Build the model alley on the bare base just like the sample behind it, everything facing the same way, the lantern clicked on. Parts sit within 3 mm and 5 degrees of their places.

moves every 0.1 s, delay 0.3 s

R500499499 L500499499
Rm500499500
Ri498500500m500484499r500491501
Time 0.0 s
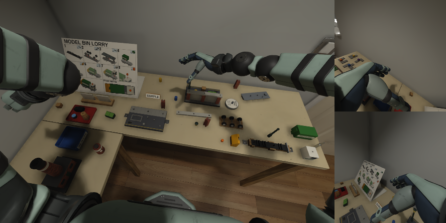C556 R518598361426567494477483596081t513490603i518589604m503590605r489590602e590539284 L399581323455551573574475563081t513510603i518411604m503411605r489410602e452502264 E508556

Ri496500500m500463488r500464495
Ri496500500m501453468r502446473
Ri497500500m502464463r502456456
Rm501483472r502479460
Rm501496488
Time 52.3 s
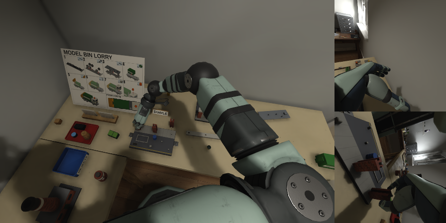C558 R466663336454589507478496403018t513518605i513561606m505537560r491534553e524574322 L370581271428551546539475589081t513510603i518411604m503411605r489410602e443501240 E482557

R511482499500511500500r500500501
R516486499501515500500
R518489499501518500500
R519492500500519500500
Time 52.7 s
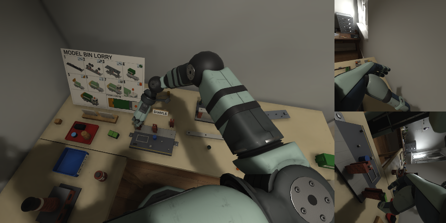C558 R469654336455589512468497405025t512514605i513566605m505537562r491534555e526563322 L370581270428551546539475589081t513510603i518411604m503411605r489410602e443501240 E482557

R520494500500520500500
R520495500500520500500
R519495500501520500500
R519497500501520500500
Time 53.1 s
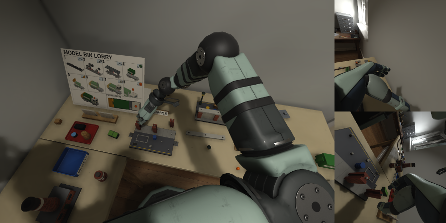C558 R476651336460589523446497416025t512513605i513566605m505537562r491534555e530552321 L370581271428551546539475589081t513510603i518411604m503411605r489410602e443501240 E482557

R519497500500520500500
R519498500500520500500
R519498501500520499500
R519499500500520499500
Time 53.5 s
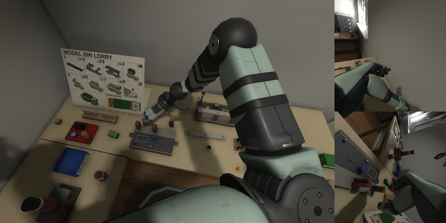C558 R484650337468588534424498435025t512513605i513566605m505537562r491534555e536546320 L370581271428551546539475589081t513510603i518411604m503411605r489410602e443501240 E482557

R518499501501519500500
R518500500501519500500
R518500501500520499500
R518501501500520499500
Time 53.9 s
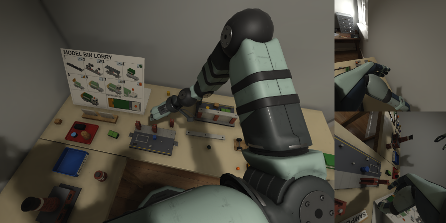C558 R491650338480588542409498459025t512513605i513566605m505537562r491534555e541542320 L370581271428551546539475589081t513510603i518411604m503411605r489410602e443501240 E482557

R518502501500520500500
R518503500501520500500
R518504501500519500500
R516506500500517500500
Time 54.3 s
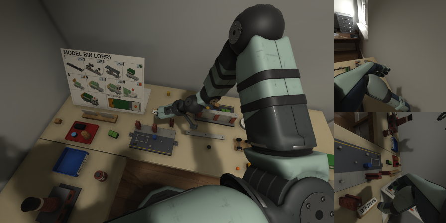C558 R500651339495588546400499491025t512513605i513566605m505537562r491534555e544541319 L370581271428551546539475589081t513510603i518411604m503411605r489410602e443501240 E482557

R513509501500514499500
R508511500500509499500
R504511500500505500500
R501507499
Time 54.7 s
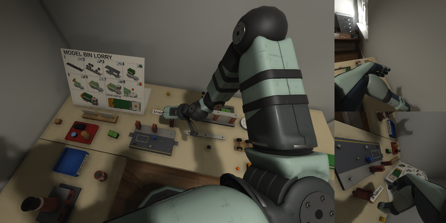C558 R507654340506588546401500513025t512513605i513566605m505537562r491534555e545543320 L370581271428551546539475589081t513510603i518411604m503411605r489410602e442501241 E482557

R500503499
hold
hold
hold
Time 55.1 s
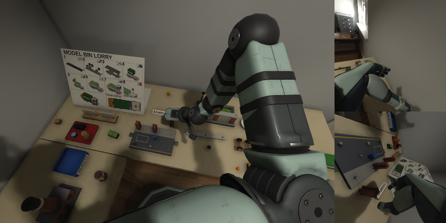C558 R507656340507588546401500516025t512513605i513566605m505537562r491534555e545546321 L370581271428551546539475589081t513510603i518411604m503411605r489410602e442501240 E482557

R501500499
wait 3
R500509498501499500500t500503500i500497500
R500519497t500506500i500495500
R500524498i500495500
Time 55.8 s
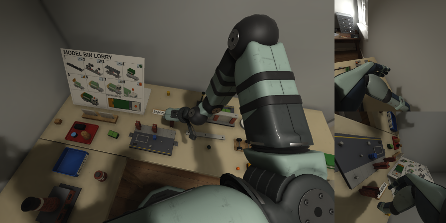C558 R507657340507588546401500516025t512513605i513566605m505537562r491534555e545546322 L370581271428551546539475589081t513510603i518411604m503411605r489410602e442501240 E482557

R500520500t500505500i500494500
R500512499t500504500i500494500
Rt500504500i500494500
Rt500504500i500494500
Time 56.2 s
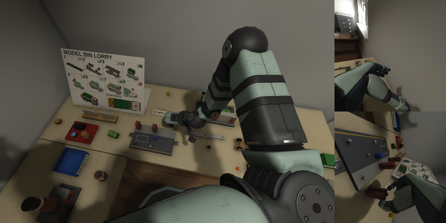C558 R507666339507588547401500515016t513520605i513559606m505537562r491534555e544555324 L370581271428551546539475589081t513510603i518411604m503411605r489410602e442501240 E482557

Rt500504500i500494500
Rt500504500i500494500
Rt500501499i500497499
Rt500506498i501493497m500500499r500500499
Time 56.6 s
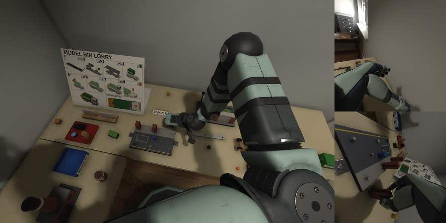C558 R507666339507588547401500515010t513523605i513553606m505537562r491534555e544556325 L370581271428551546539475589081t513510603i518411604m503411605r489410602e443501241 E482557

Rt501510497i502490496m500500497r500500497
Rt501513497i502489497
Rt501512497m500500497
Rm500500497r500500498
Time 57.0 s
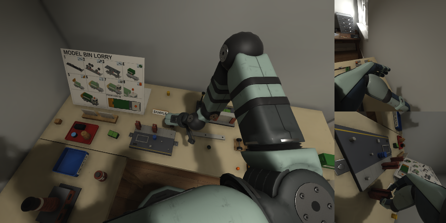C558 R507666339507588547401500515009t513523604i513551605m505537561r491534554e544556324 L370581271428551546539475589081t513510603i518411604m503411605r489410602e442501240 E482557

Ri501489496r500500498
Rm500500497r500500498
hold
R500498499m500500498r500501498
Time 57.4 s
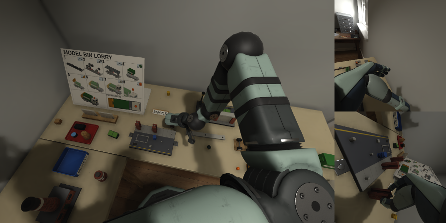C558 R507666339507588547401500515008t513524604i513552605m505537557r491534551e544556325 L370581271428551546539475589081t513510603i518411604m503411605r489410602e443501240 E482557

R500491498500498499500m500500498e504492498
R501484498500495499500e505485496
R501482496500490500500m500501498r500501498
R502485495500486500500
